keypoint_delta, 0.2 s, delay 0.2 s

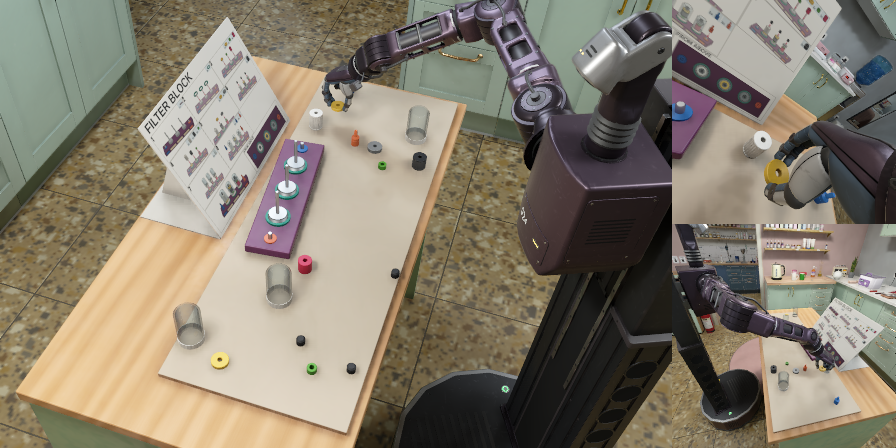R 43 1090 1388, 0 100 0, -81 0 59, 28, tips 12 17 104, 20 56 106, 5 58 105, -8 34 51, -18 34 46. Base. Camera 1168, 3 74 68, 100 -4 0

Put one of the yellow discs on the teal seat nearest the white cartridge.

R459464421491500516510499489t501505499i499495499m500499499r500500500l500500500 B500500500
